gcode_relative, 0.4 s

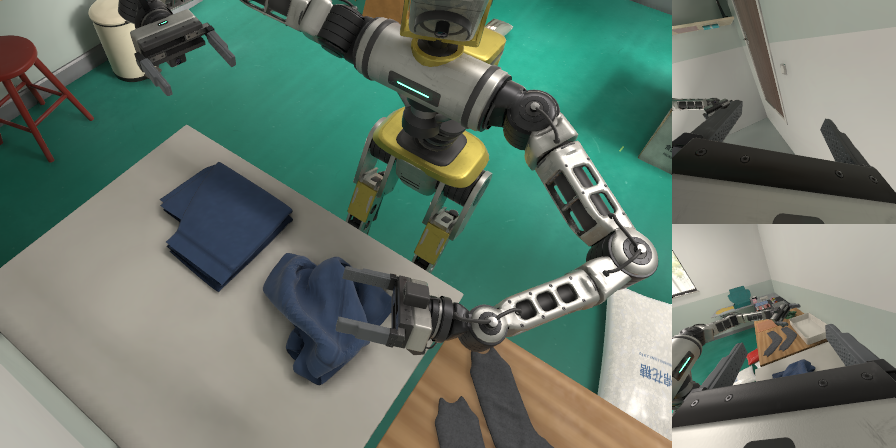R 427 -243 508, 24 96 -10, 97 -24 0, 110. L 549 163 369, 45 -88 13, 79 47 41, 110. Base. Camera 835 340 1052, -46 -33 -82, -60 80 2

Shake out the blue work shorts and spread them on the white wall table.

T2 G91 G1 X-19.4 Y-74.6 Z-67.4 A24.9 B-10.4 C-20.4 S110.0
